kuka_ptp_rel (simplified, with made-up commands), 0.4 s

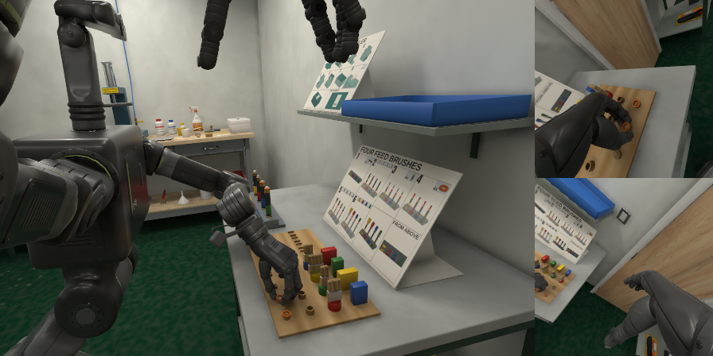R joints 153 72 -85 94 -81 115 -156, 324 -424 497, 1 0 -100, 100 -1 1, 96, tips 15 -12 123, 21 106 124, 4 106 125, -13 107 122, -28 104 102. L joints 65 4 -83 104 31 -80 57, 375 -155 24, 0 0 -100, -77 63 0, 12, tips 15 -33 125, 24 -59 126, 6 -61 126, -10 -41 63, -22 -39 57. Torso joints 252. Base. Camera 255 -701 462, 19 94 -28, 97 -22 -7

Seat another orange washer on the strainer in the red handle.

R: PTP_REL {A1 0.01, A2 -0.04, A3 0.01, A4 0.03, A5 0.02, A6 0.01, A7 0.06}
L: PTP_REL {A1 2.68, A2 2.03, A3 3.67, A4 4.33, A5 4.01, A6 -4.09, A7 -0.70}
L: GRIP(0.0)
